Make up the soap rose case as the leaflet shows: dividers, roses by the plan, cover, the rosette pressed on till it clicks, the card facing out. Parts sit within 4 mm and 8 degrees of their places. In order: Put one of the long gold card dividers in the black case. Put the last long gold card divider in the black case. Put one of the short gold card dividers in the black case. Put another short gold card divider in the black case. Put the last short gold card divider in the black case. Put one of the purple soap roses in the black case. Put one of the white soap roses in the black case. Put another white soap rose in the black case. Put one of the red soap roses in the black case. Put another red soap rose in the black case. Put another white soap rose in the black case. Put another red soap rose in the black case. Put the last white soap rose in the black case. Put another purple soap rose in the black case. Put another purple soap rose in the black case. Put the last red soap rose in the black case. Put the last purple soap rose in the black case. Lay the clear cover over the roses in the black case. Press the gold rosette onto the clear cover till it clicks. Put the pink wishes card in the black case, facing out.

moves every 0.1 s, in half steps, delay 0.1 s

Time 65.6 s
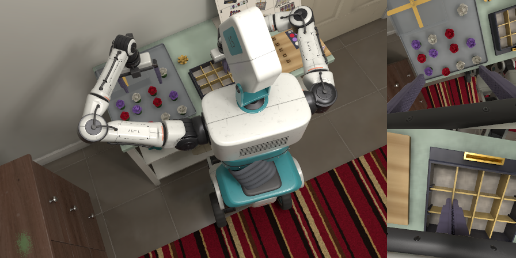C566 R502857478500600500408500460002e574766471 L419798428500600500597500525128e397738357

hold
hold
hold
R500490500
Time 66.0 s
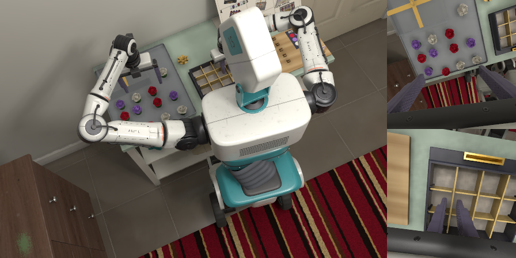C566 R502857478500600500408500460022e574767471 L419798428500600500597500525128e397738357

R502474500
R502454500
R504440500500498500500
R522430502500490500500
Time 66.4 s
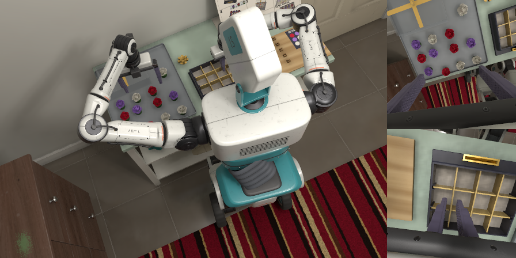C566 R503850478500600500408500460022e575764471 L419798428500600500597500525128e397738357

R547426507500480500500
R569434512500472500500
R581452513498466500500
R587470514498464498500
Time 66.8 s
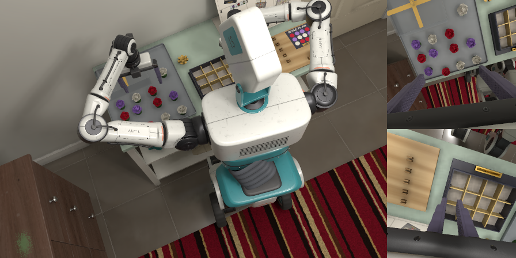C566 R514835480499600501416500446022e586756470 L419798428500600500597500525128e397738357

R587480514500464498500
R587486514500462498500
R589492514498462500500
R589496514498464500500e576504472
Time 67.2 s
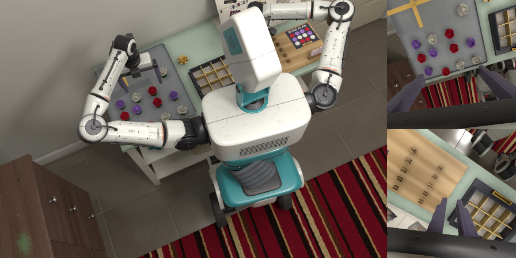C566 R536830484499600500437500422022e609756465 L419798428500600500597500525128e397738357

R589500514500464498500
R587500514500462498500
R587500516500462498500
R589500516500462498500
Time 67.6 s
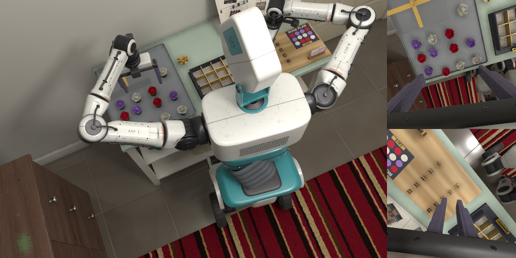C566 R552830486499600500459500409022e621758460 L419798428500600500597500525128e397738357

R589500514500464498500
R587502514500464498500
R587502514500462500500
R589500514498462500500
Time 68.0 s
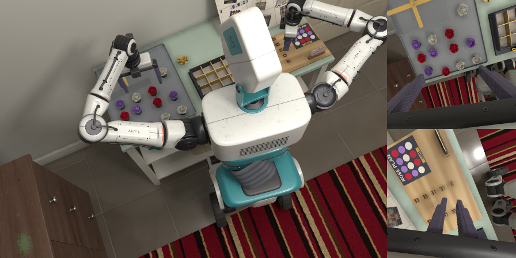C566 R572831489499600501485500401022e635762450 L419798428500600500597500525128e397738357

R589500514500462498500e539512458
R587504516500462498500e537508456
R587504516500464498500
R585506514500464498500
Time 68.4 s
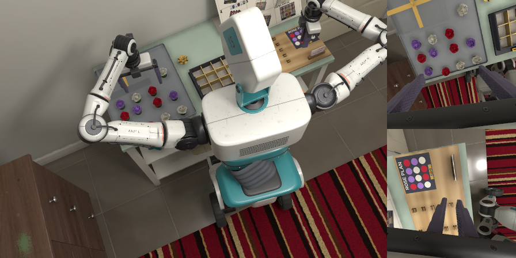C566 R594831493499600500517500401022e646766438 L419798428500600500597500525128e397738357

R581508513500464498500
R569510512500472498500
R545514507500480500500
R526512505500488500500
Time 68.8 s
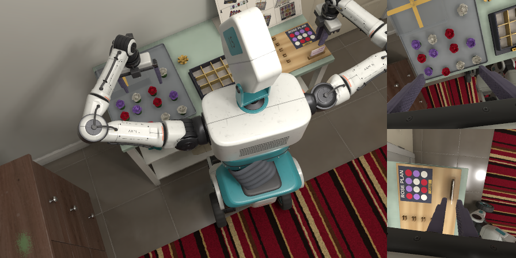C566 R607833495499600500536500407022e649769433 L419798428500600500597500525128e397738357

hold
hold
hold
hold
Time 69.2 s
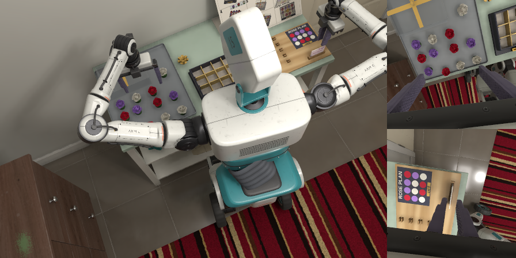C566 R609834495499600500539500408022e650769432 L419798428500600500597500525128e397738357

hold
L498500500
L494502497500498500500
L491504495502494498500
L487506492502492496500e496510483
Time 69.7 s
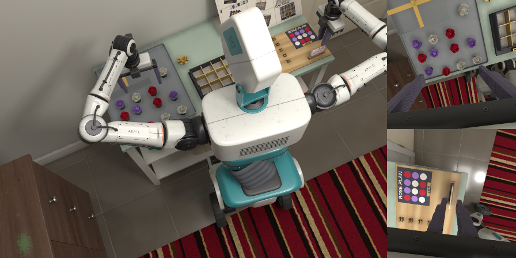C566 R609834495499600500539500408022e650769432 L418798428500600500597500526128e397739356

L483508490502490496500e496512479
L481510488502488496500e495518477
L479514488503486494500e493526477
L479516488503484492500e493530475
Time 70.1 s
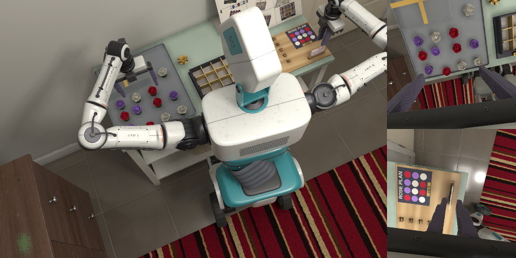C566 R609834495499600500539500408022e650769432 L414800426503600503594496534128e396742352

L481522488503484492500e491538475
L485526488503486490500e490544479
L491530491503486490500e490548481
L496534496501486488500e489550487
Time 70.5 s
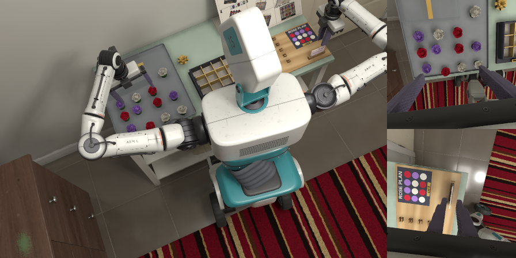C566 R609834495499600500539500408022e650769432 L411806423510599506589488544128e393751347

L502538500501490488500e489554495
R500500500 L509540505501492488500e488558499
L519540512501494488500e489556511
L526540517499498488500e488554521
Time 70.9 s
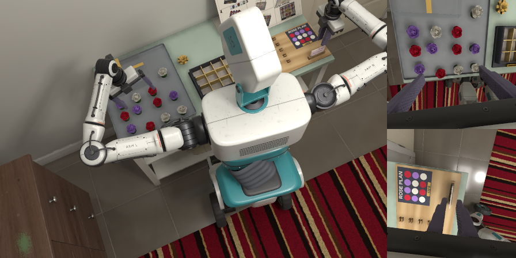C566 R609834495499600500539500408022e650769432 L412814424519598509584479551128e391763345

L534538522499502490500
Re498500500 L539534529499504492500e492552539
L543530531499508494500e490550549
Re498502500 L546526535498510496500e494534554
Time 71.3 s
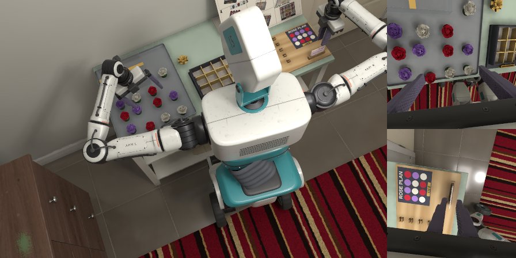C566 R609834495500600500539500408022e650769432 L420822429527596508583473549128e389775351

L546522535498512500500e494522554
Re500496500 L545516533500512502500e497512558
L543512531499512506500e500510556
L539510529499514510500e501500559
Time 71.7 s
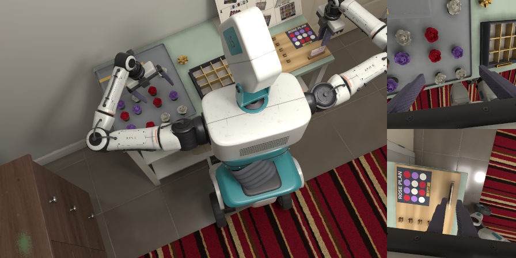C566 R609834495500600500539500408022e650769432 L431826438526597503588475541128e388781367

L535506526499514512500e503488559
L529502525499512512500e504482553
L524502523500510514500e507480549
L518500520500510514500e509478547
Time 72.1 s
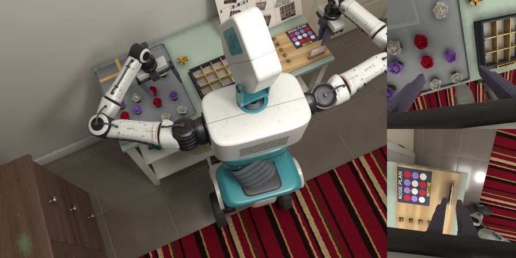C566 R609834495500600500539500408022e650769432 L437827442518598500593483534128e389779377

L514498516500510514500e508476539
L509498513500508514500e506478533
Re500496498 L505498511501506512500e507478527
L501498510501504510500e508478521
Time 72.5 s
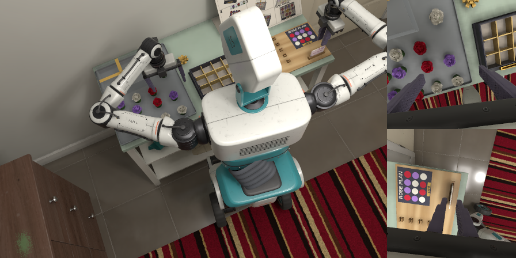C566 R609834495500600500539500408022e650769432 L440827446507600500596494527128e391774386

L501496508501504510500e504482515
L501496506e506488515
L500498502500502504500e503496508
Le502498504
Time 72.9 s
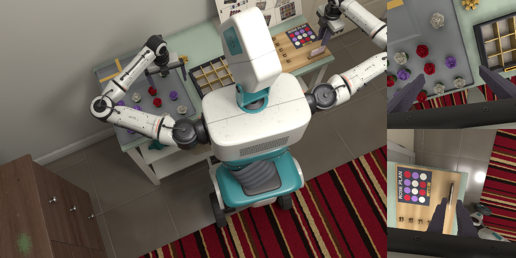C566 R609834495499600500539500408022e650769432 L440826447500600500597500525128e392770390

hold
hold
hold
L500520502502500500460
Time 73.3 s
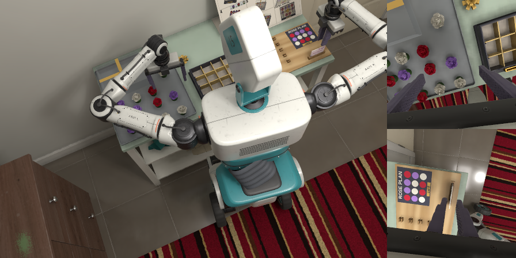C566 R609834495500600500539500408022e650768432 L440826447500600500597500525128e392770390

L500542502502500500460
L500564500500500500460
L500576500
L500568500500500500460
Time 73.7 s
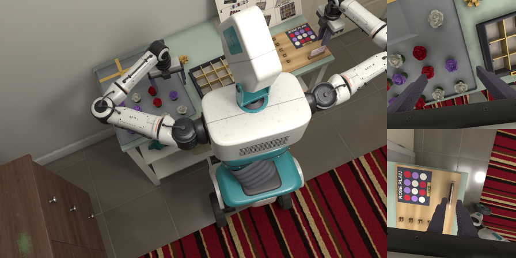C566 R609834495499600500539500408022e650768432 L440837448500600500597500525105e392773390

L500546500502500500462
L500522500
hold
hold
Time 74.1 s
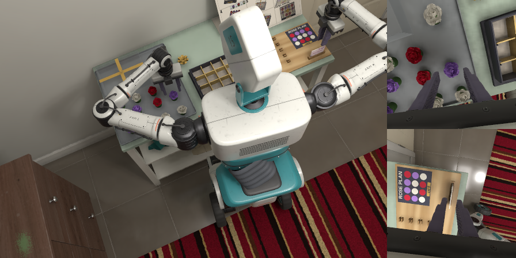C566 R609834495499600500539500408022e650768432 L440845448500600501597500525057e392777389

L498514500
L498530498498500498500
L498536498
L500530500e500506500
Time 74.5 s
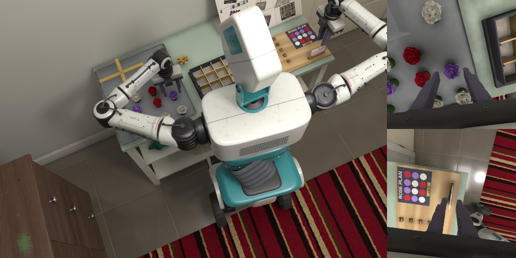C566 R609834495499600500539500408022e650768432 L439851447501600500597499525057e392779389

L502518500e500498502
hold
hold
L500498500500500500480
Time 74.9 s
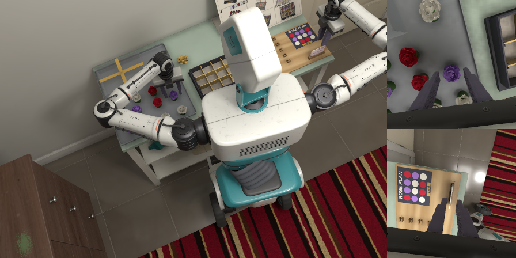C566 R609834495499600500539500408022e650769432 L440853447501600500597500525057e392779389

hold
hold
hold
hold
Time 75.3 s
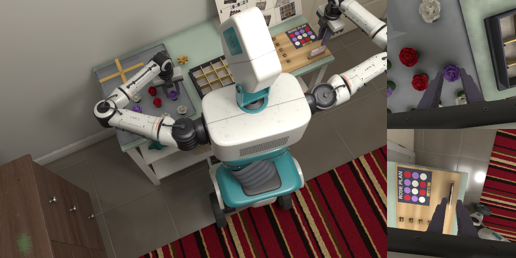C566 R609834495499600500539500408022e650769432 L440853448501600500597500525040e392779389

hold
L500500500500500500496
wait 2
L500482500
L502462500500500502500
L511442505500502502500
L525432511500506500500
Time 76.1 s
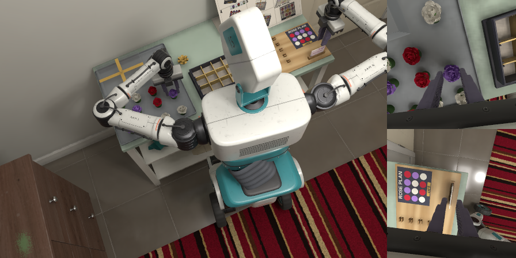C566 R609834495500600500539500408022e650769432 L440847448500600500597500524040e392778389

L551438526500514500500
L576450537500520500500
L594466545500524500500
L597480547500526500500e558484591
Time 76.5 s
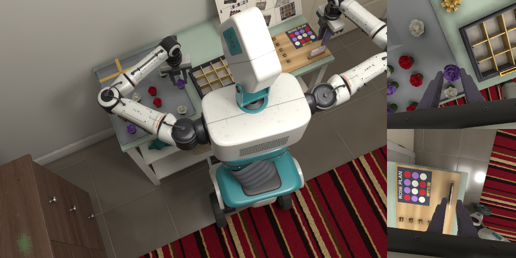C566 R609834495500600500539500408022e650769432 L453835454500600500599500513040e397774400

L599488547500526500500e567486588
L599494547500526498500e571492581
L600498545500526498500e574498573
L599502547502526498500e581500567
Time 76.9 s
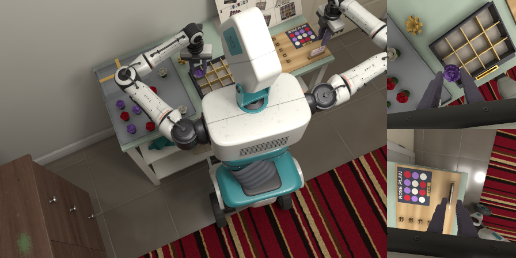C566 R609834495500600500539500408022e650769432 L475832464500600499600500493040e411771420

L599504547502524498500e584500560
L597506547502524500500e587502552
L593506547502524500500e590498544
L588510542502524498500
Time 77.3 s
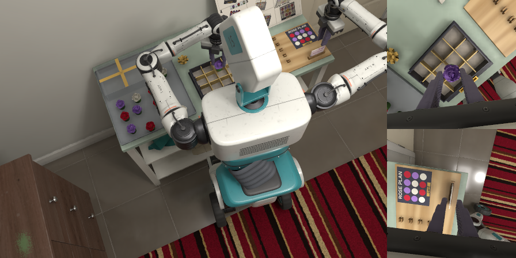C566 R609834495500600500539500408022e650768432 L496833474499600499597500474040e430771434

L565512531502518498500
L538514520502510498500
L515510510
L504504504
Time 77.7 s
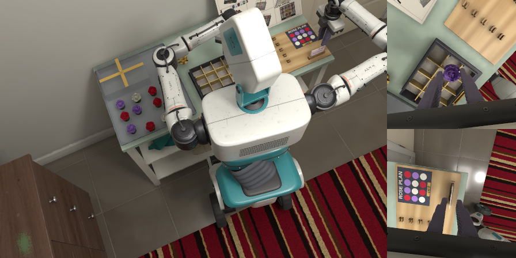C566 R609834495500600500539500408022e650769432 L509836480500600499593500464040e445772439

hold
hold
L498514500502502500500
L498528500
L500540500
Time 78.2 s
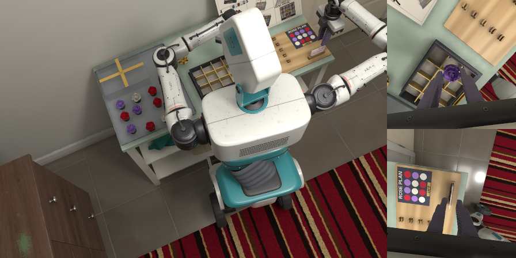C566 R609834495499600500539500408022e650769432 L509838480500600500593500463040e445774439

L500544500
L500546500
L500542500500500500500
L500530500
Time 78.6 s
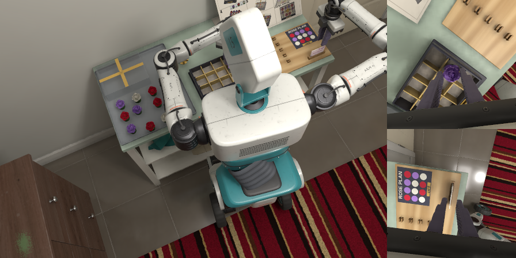C566 R609834495499600500539500408022e650769432 L509848480500600500593500463040e445779439

L500516502
L500508500
hold
hold
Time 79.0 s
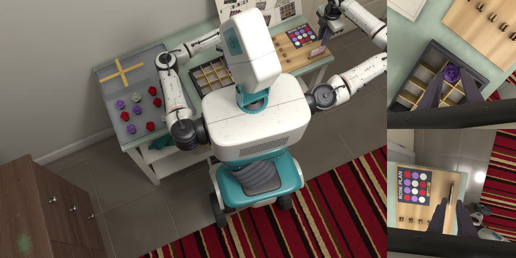C566 R609834495499600500539500408022e650769432 L509851480500600501593500463040e445780439

L500502498500500500515
L500502500500500500506
hold
hold
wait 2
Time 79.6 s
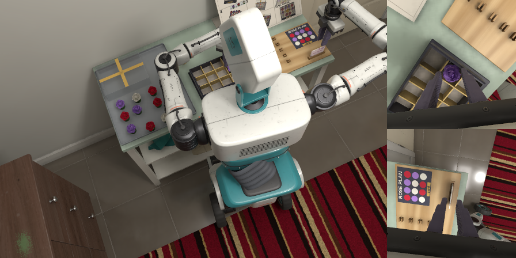C566 R609834495499600500539500408022e650769432 L509851480500600501593500463046e445780439

L500488500
L500470500
L489452489e488468499
L469442470
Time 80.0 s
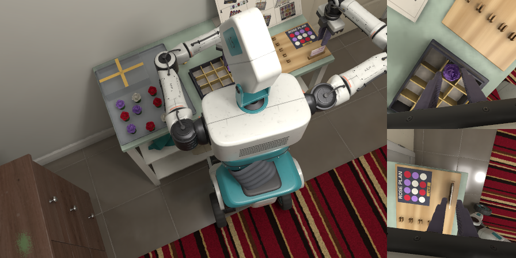C566 R609834495499600500539500408022e650769432 L509848480500600501593500463046e445779439

L445448454500500500511
L431470438
L421486431
L418496428
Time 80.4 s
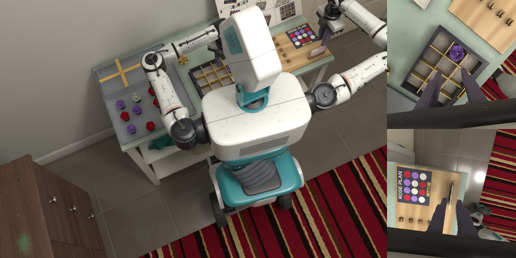C566 R609834495499600500539500408022e650768432 L498838471500600501593500463046e432773434

Re500500498 L418500428e416496442
L418502428
L420502427
L420504427
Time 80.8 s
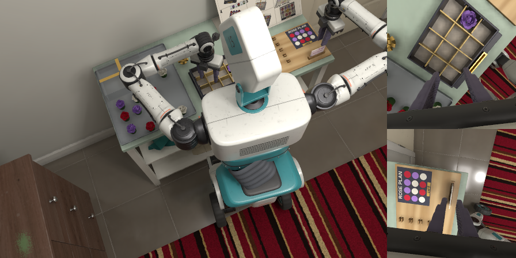C566 R609834495499600500539500408022e650768432 L478837453500600502593500463057e408773417

L418508426
L418512428
L421516431
L427522435
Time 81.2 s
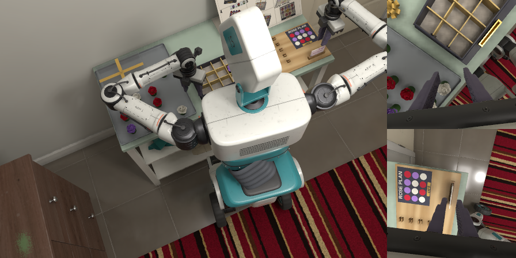C566 R609834495499600500539500408022e650768432 L463839440500600502593500463057e397775402

L442526447
L463528468
L484522484
L494510495
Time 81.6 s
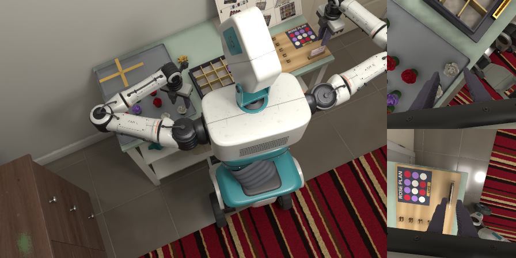C566 R609834495499600500539500408022e650768432 L450845428500600501593500463057e390777382

hold
hold
L502516500498500500500
L502532500
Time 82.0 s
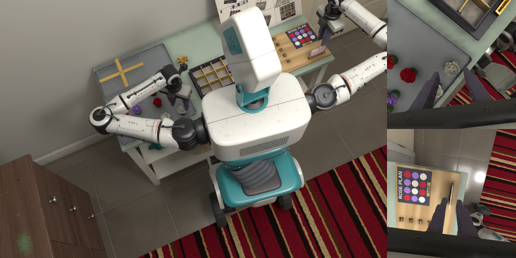C566 R609834495499600500539500408022e650768432 L449846428500600501593500463057e390778382

L500536500
L500530500e502506502
L500518500e504500504
Re500506502
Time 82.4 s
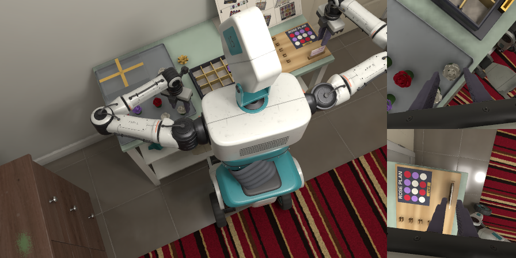C566 R609834495500600500539500408022e650768432 L450852428500600499593500463057e390779383

hold
L500500500500500500479
hold
hold
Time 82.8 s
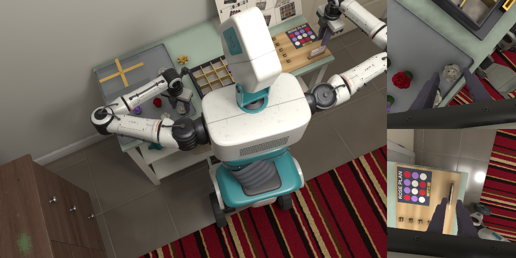C566 R609834495500600500539500408022e650769432 L450853428500600500593500463057e390780383

hold
hold
hold
L500482500
L502460500
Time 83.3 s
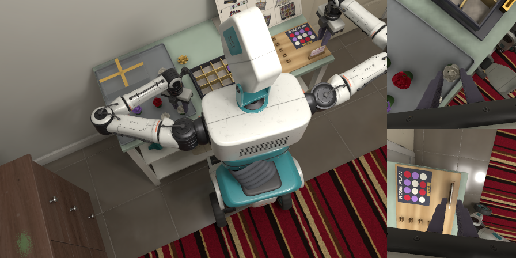C566 R609834495499600500539500408022e650769432 L450853428500600500593500463040e390780383

L509440505
L523430515
Re500500498 L547432529e522468573
L570444544
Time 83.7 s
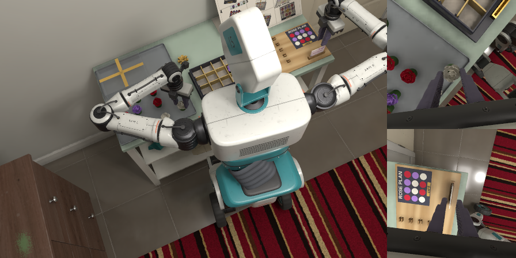C566 R609834495500600500539500408022e650769432 L453839430500600500593500463040e392774391

L585460554
L592476557
L594486559
L594494559
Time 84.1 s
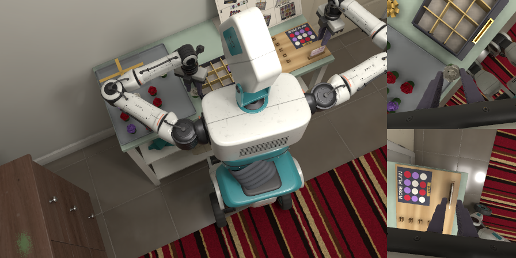C566 R609834495500600500539500408022e650769432 L469832440499600499593500463040e402771409

L594498559e582492580
L594502561e585488570
L594504561
L592508559
